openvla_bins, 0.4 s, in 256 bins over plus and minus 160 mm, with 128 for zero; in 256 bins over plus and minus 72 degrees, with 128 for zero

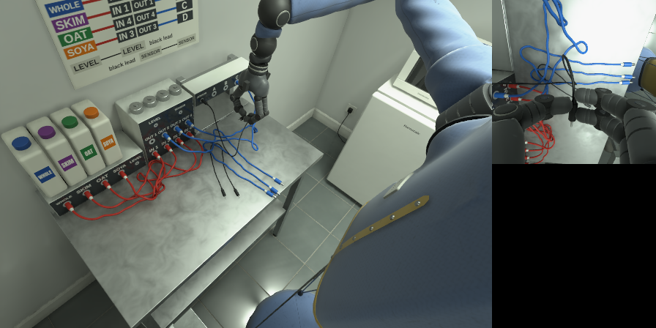R -1 -165 1002, -20 70 68, 75 55 -35, 3, tips 0 -14 158, 15 10 160, -15 13 160. Base. Camera 898, 10 -63 -77

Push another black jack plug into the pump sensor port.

84 123 123 123 164 171 0 128 128 128 128 128 128 128 128 128 128 128 128
